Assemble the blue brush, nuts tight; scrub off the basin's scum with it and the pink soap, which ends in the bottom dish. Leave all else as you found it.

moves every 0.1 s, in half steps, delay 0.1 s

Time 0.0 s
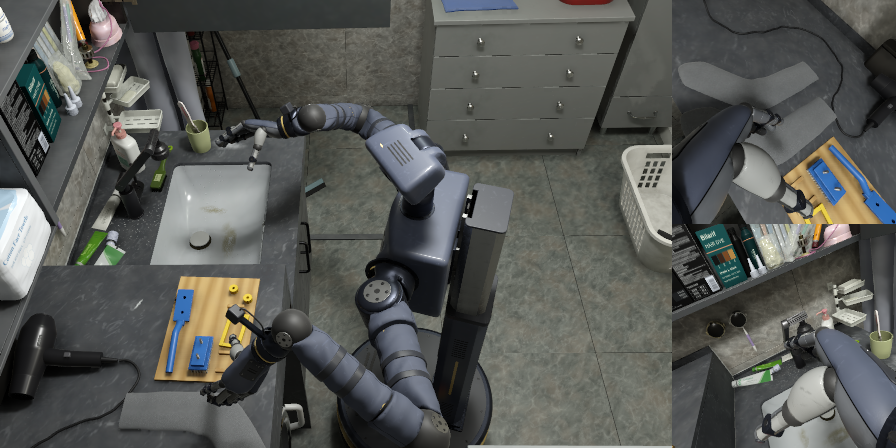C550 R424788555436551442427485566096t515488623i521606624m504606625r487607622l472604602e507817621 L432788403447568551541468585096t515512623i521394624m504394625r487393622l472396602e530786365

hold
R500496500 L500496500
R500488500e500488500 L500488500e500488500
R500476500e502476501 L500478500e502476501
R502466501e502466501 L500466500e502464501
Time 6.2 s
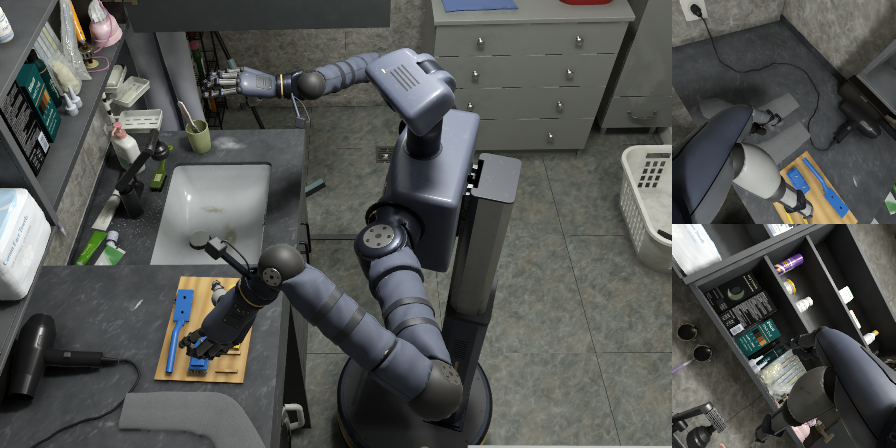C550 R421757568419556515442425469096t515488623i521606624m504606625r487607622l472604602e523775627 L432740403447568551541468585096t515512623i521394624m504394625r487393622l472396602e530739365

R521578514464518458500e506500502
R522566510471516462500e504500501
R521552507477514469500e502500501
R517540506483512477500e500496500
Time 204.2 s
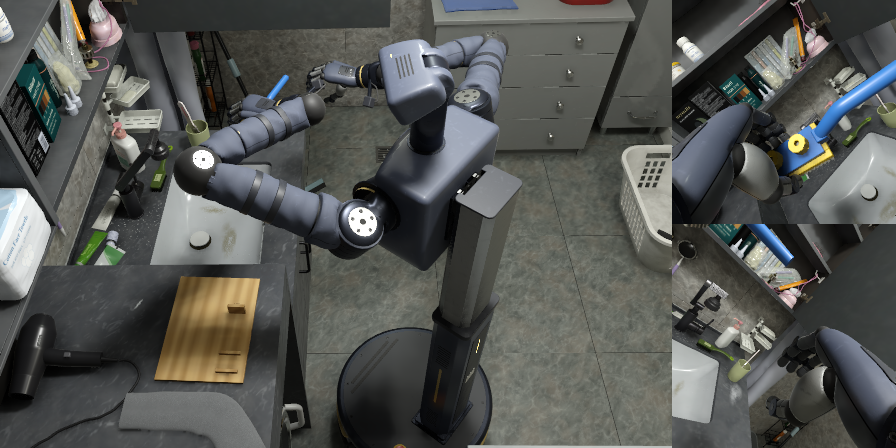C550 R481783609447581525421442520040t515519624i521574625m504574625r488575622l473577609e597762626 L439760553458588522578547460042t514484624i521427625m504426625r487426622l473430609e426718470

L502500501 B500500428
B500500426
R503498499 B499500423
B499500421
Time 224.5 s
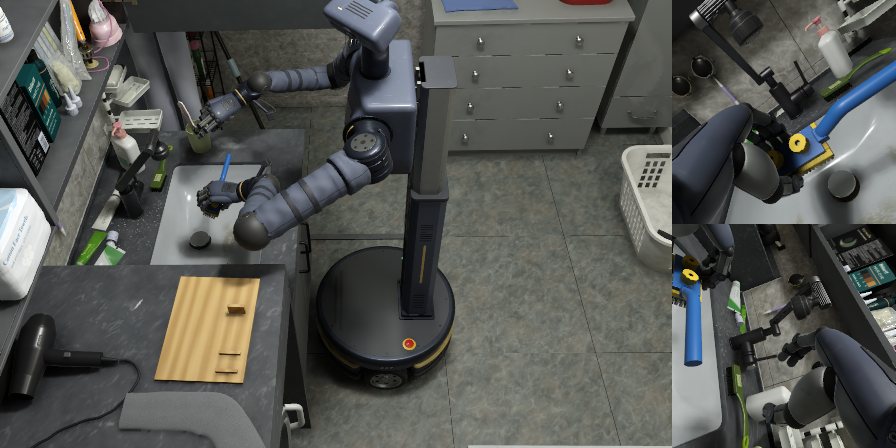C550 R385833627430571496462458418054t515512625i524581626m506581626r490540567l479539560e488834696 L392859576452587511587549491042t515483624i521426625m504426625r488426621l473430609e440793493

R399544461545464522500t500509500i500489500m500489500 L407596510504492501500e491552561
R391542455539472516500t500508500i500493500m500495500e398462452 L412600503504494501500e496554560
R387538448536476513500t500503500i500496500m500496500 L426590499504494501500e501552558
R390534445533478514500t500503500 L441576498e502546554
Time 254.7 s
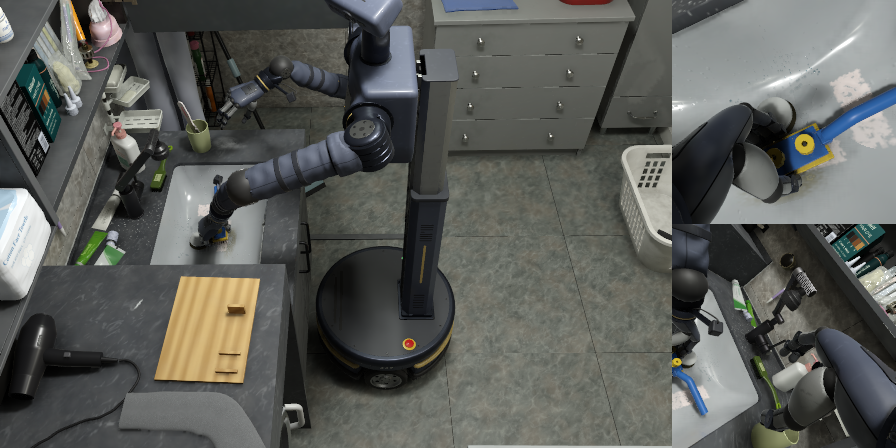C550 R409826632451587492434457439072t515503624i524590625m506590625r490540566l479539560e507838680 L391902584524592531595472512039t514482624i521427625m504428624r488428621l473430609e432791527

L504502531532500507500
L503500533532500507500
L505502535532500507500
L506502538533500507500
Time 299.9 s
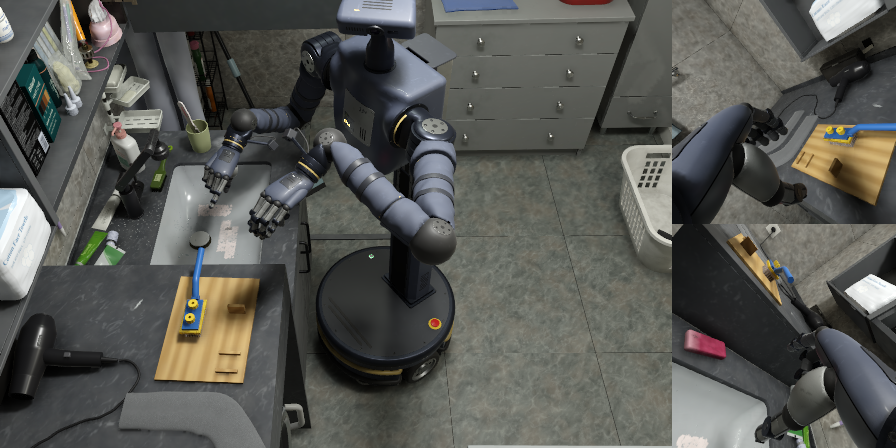C550 R407826552465587464483457411072t515488623i515605624m506544574r490540566l479539560e457838650 L453769478467588467563547563066t515494624i521413625m504413625r487413622l473411609e539753451

hold
hold
hold
hold
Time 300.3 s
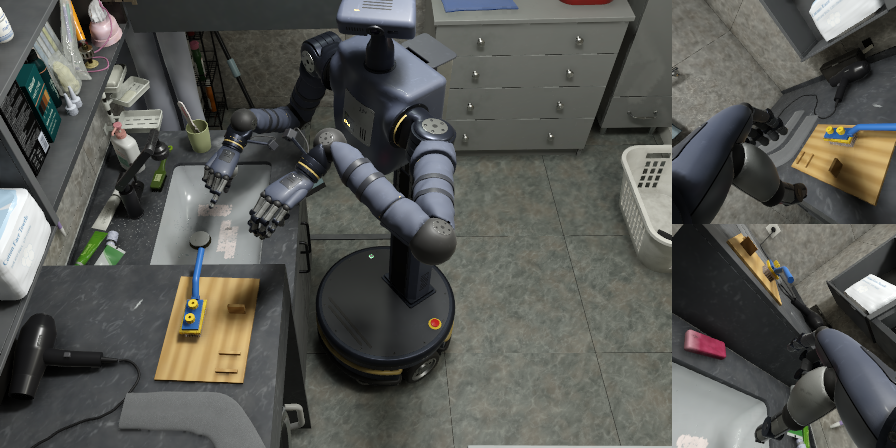C550 R407826552465587464483457411072t515488623i515605624m506544574r490540566l479539560e457838650 L453769478467588467563547563066t515494624i521413625m504413625r487413622l473411609e539753451

hold
hold
hold
hold
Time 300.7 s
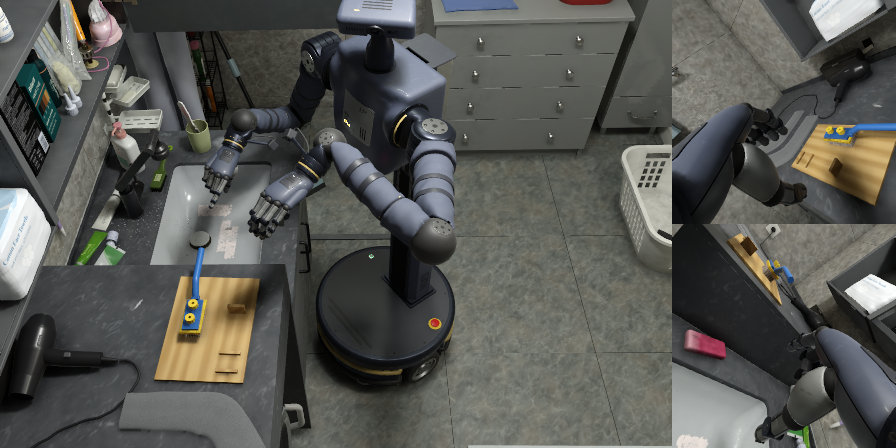C550 R407826552465587464483457411072t515488623i515605624m506544574r490540566l479539560e457838650 L453769478467588467563547563066t515494624i521413625m504413625r487413622l473411609e539753451

hold
hold
hold
hold
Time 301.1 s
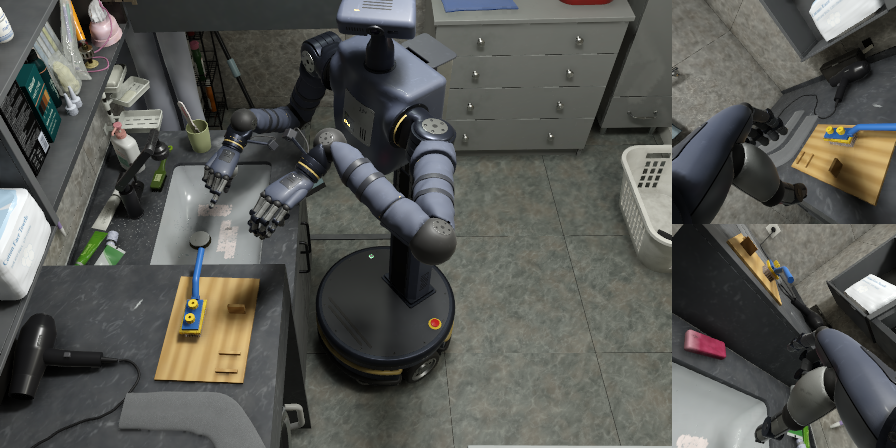C550 R407826552465587464483457411072t515488623i515605624m506544574r490540566l479539560e457838650 L453769478467588467563547563066t515494624i521413625m504413625r487413622l473411609e539753451

hold
hold
hold
hold
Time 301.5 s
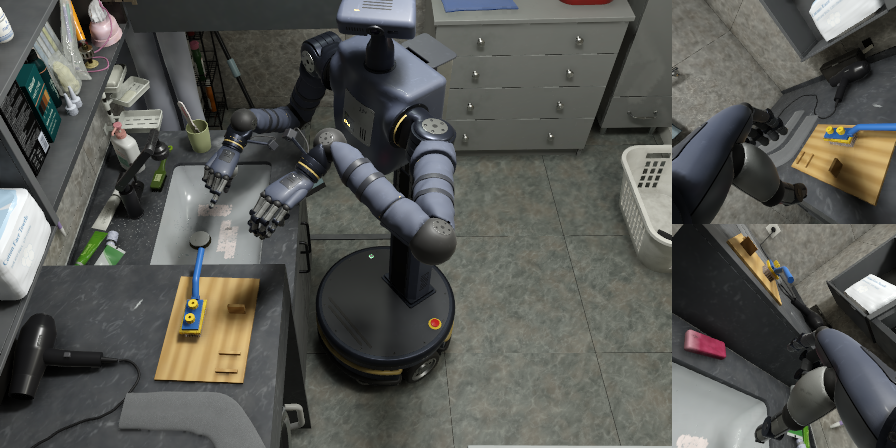C550 R407826552465587464483457411072t515488623i515605624m506544574r490540566l479539560e457838650 L453769478467588467563547563066t515494624i521413625m504413625r487413622l473411609e539753451

hold
hold
hold
hold
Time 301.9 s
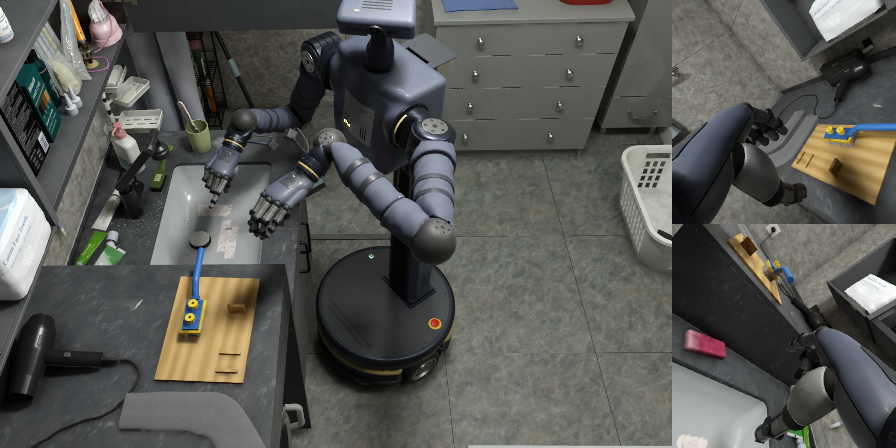C550 R407826552465587464483457411072t515488623i515605624m506544574r490540566l479539560e457838650 L453769478467588467563547563066t515494624i521413625m504413625r487413622l473411609e539753451

hold
hold
hold
hold
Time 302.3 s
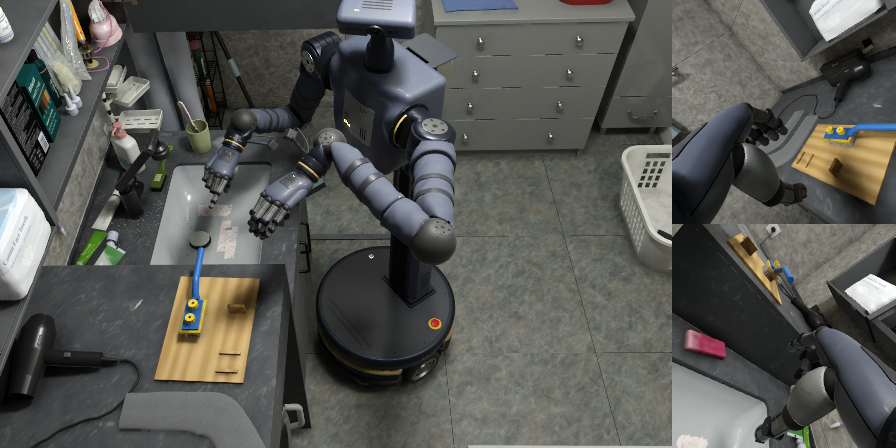C550 R407826552465587464483457411072t515488623i515605624m506544574r490540566l479539560e457838650 L453769478467588467563547563066t515494624i521413625m504413625r487413622l473411609e539753451

hold
hold
hold
hold
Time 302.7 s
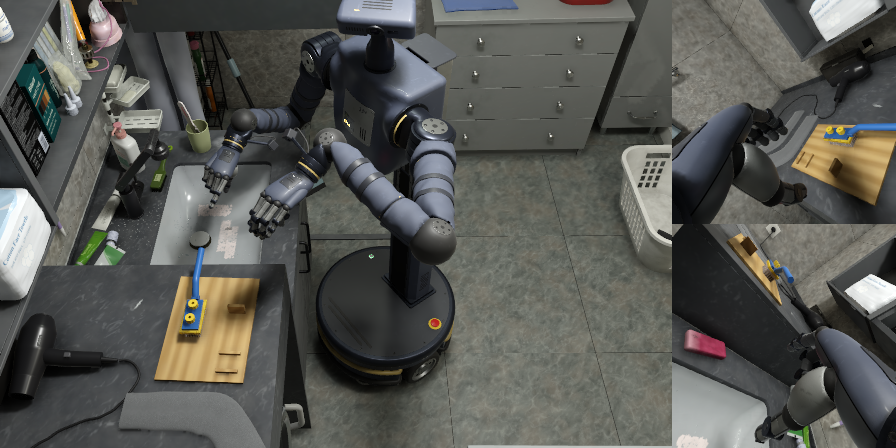C550 R407826552465587464483457411072t515488623i515605624m506544574r490540566l479539560e457838650 L453769478467588467563547563066t515494624i521413625m504413625r487413622l473411609e539753451

hold
hold
hold
hold
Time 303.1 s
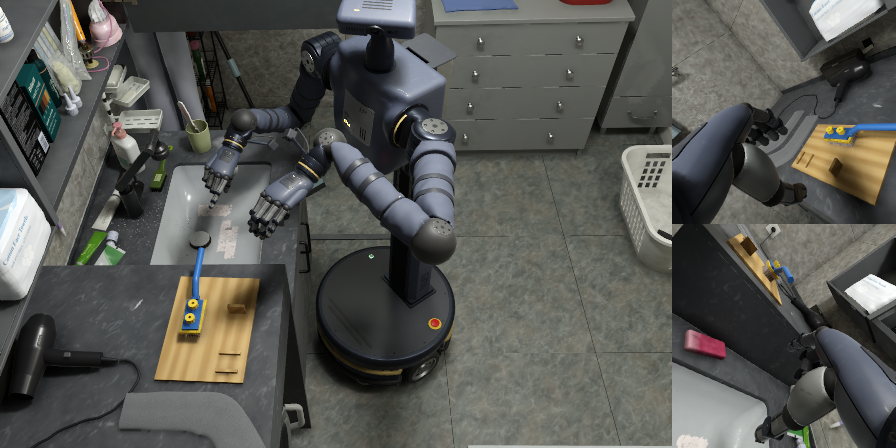C550 R407826552465587464483457411072t515488623i515605624m506544574r490540566l479539560e457838650 L453769478467588467563547563066t515494624i521413625m504413625r487413622l473411609e539753451

hold
hold
hold
hold
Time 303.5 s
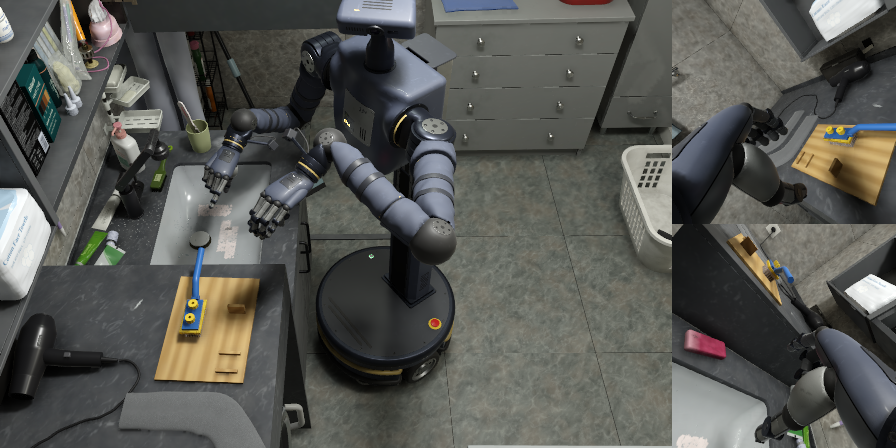C550 R407826552465587464483457411072t515488623i515605624m506544574r490540566l479539560e457838650 L453769478467588467563547563066t515494624i521413625m504413625r487413622l473411609e539753451

hold
hold
hold
hold
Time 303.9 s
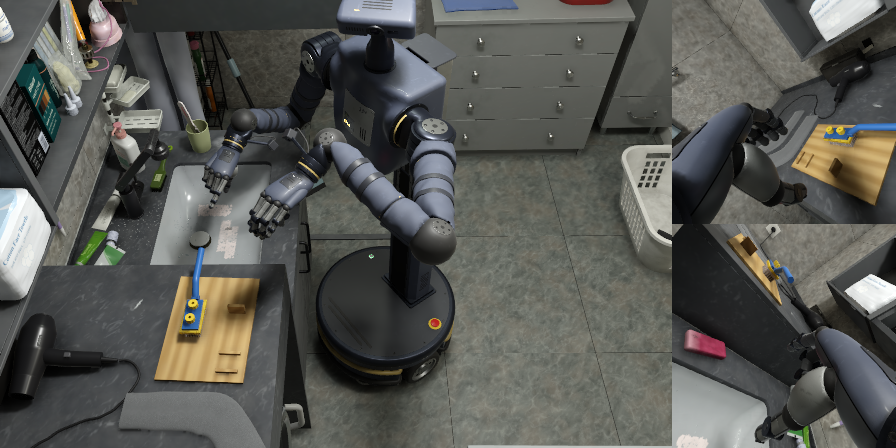C550 R407826552465587464483457411072t515488623i515605624m506544574r490540566l479539560e457838650 L453769478467588467563547563066t515494624i521413625m504413625r487413622l473411609e539753451

hold
hold
hold
hold
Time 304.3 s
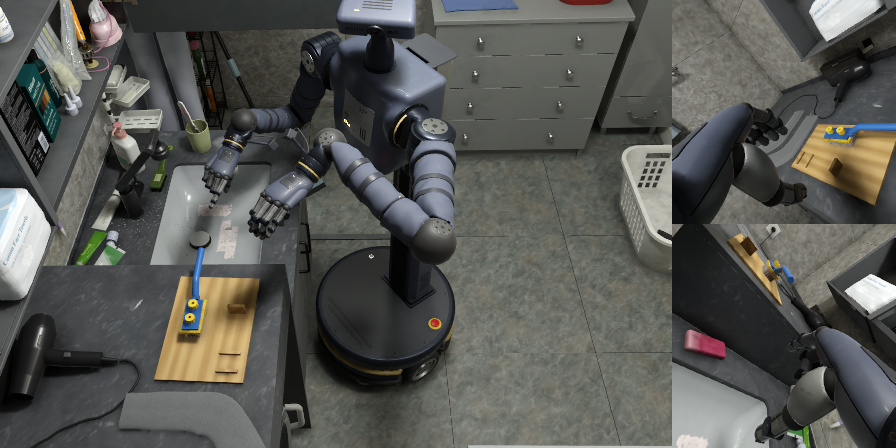C550 R407826552465587464483457411072t515488623i515605624m506544574r490540566l479539560e457838650 L453769478467588467563547563066t515494624i521413625m504413625r487413622l473411609e539753451

hold
hold
hold
hold
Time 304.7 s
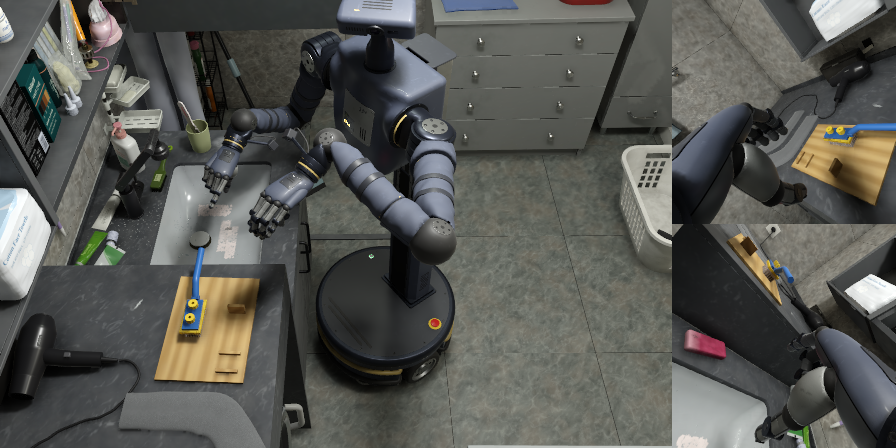C550 R407826552465587464483457411072t515488623i515605624m506544574r490540566l479539560e457838650 L453769478467588467563547563066t515494624i521413625m504413625r487413622l473411609e539753451

hold
hold
hold
hold
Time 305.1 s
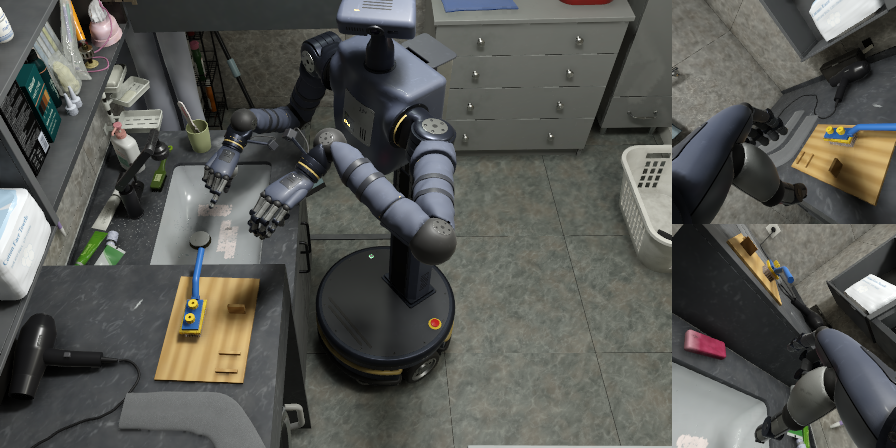C550 R407826552465587464483457411072t515488623i515605624m506544574r490540566l479539560e457838650 L453769478467588467563547563066t515494624i521413625m504413625r487413622l473411609e539753451

hold
hold
hold
hold
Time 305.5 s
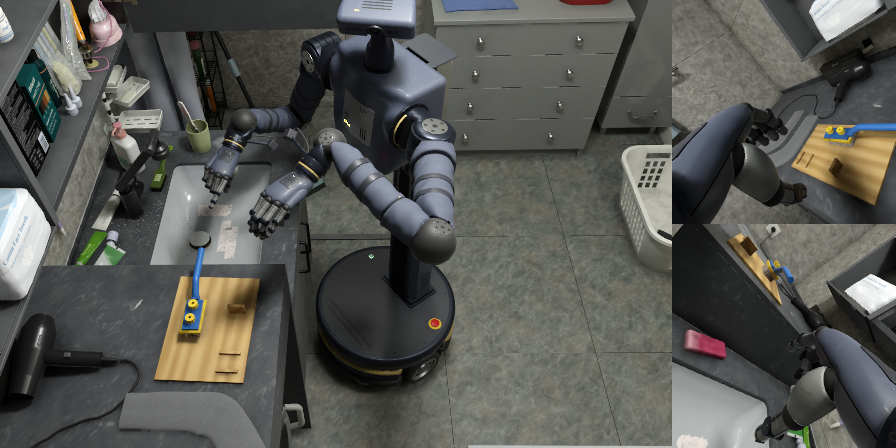C550 R407826552465587464483457411072t515488623i515605624m506544574r490540566l479539560e457838650 L453769478467588467563547563066t515494624i521413625m504413625r487413622l473411609e539753451

hold
hold
hold
hold
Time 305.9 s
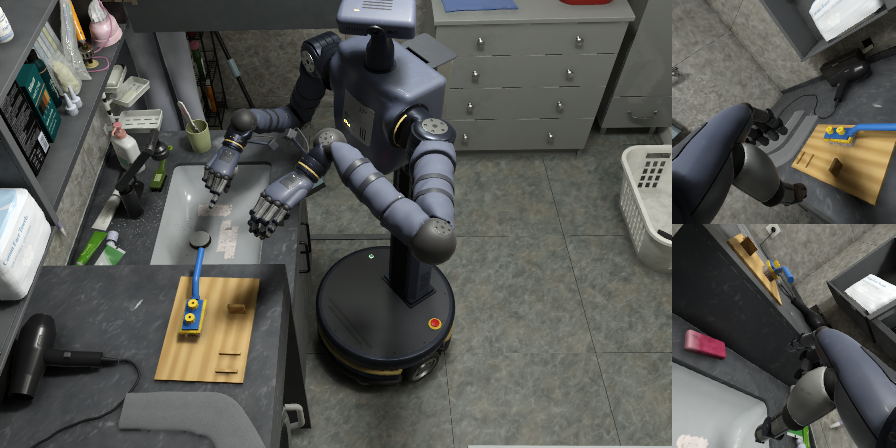C550 R407826552465587464483457411072t515488623i515605624m506544574r490540566l479539560e457838650 L453769478467588467563547563066t515494624i521413625m504413625r487413622l473411609e539753451

hold
hold
hold
hold
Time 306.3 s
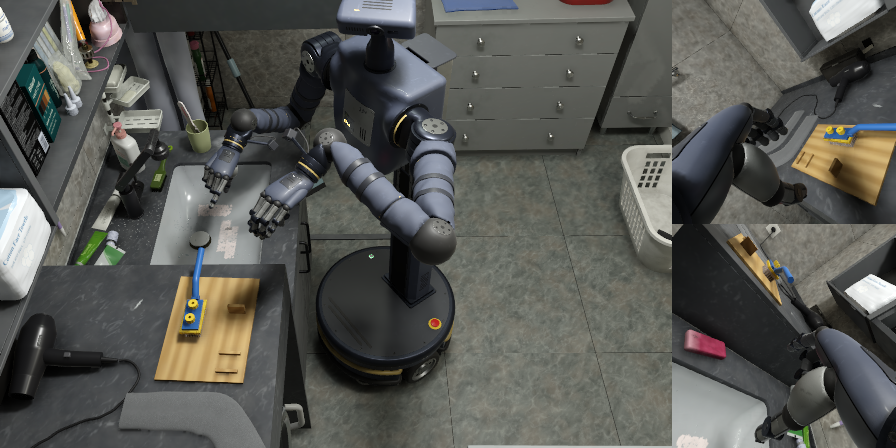C550 R407826552465587464483457411072t515488623i515605624m506544574r490540566l479539560e457838650 L453769478467588467563547563066t515494624i521413625m504413625r487413622l473411609e539753451

hold
hold
hold
hold
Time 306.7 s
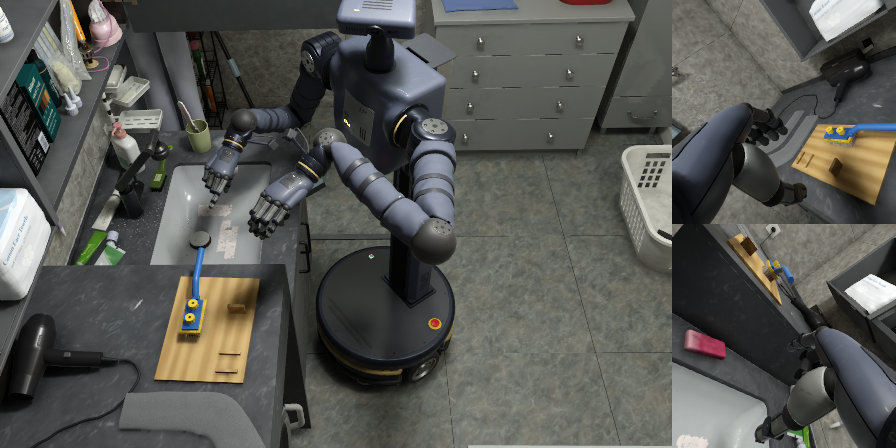C550 R407826552465587464483457411072t515488623i515605624m506544574r490540566l479539560e457838650 L453769478467588467563547563066t515494624i521413625m504413625r487413622l473411609e539753451

hold
hold
hold
hold
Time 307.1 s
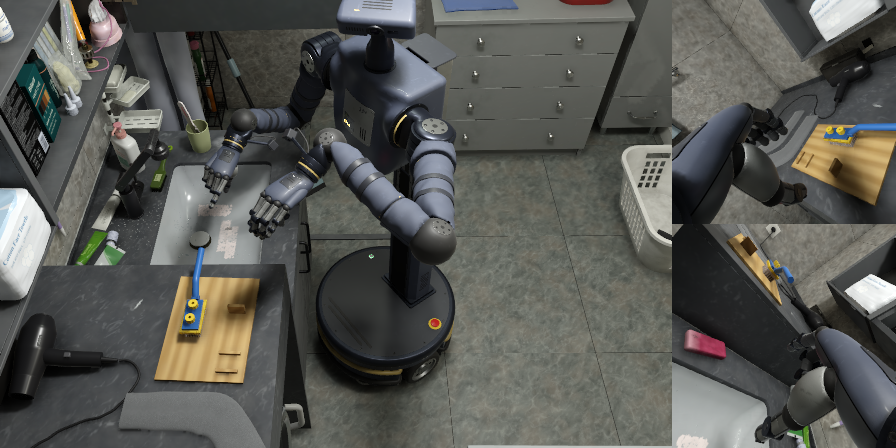C550 R407826552465587464483457411072t515488623i515605624m506544574r490540566l479539560e457838650 L453769478467588467563547563066t515494624i521413625m504413625r487413622l473411609e539753451

hold
hold
hold
hold
